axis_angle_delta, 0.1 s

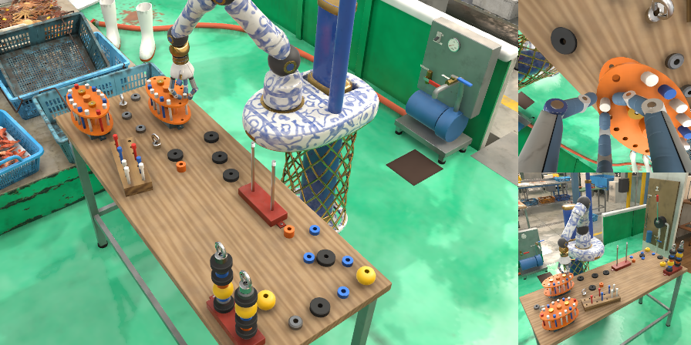R 300 -296 145, -3 -2 -100, 41 -91 0, 29, tips 0 -22 147, 19 11 145, -20 12 146. Base. Camera 1098 1301 1326, -44 -60 -67, -82 58 1

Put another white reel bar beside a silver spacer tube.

position: 0.0 0.0 0.4; rotation: -0.04 0.90 0.44 0.1; gripper: 3.1; thumb: 0.0 0.0 0.0; index: 0.5 0.3 0.3; middle: 0.1 -0.1 0.1
base: 0.0 0.0 0.0
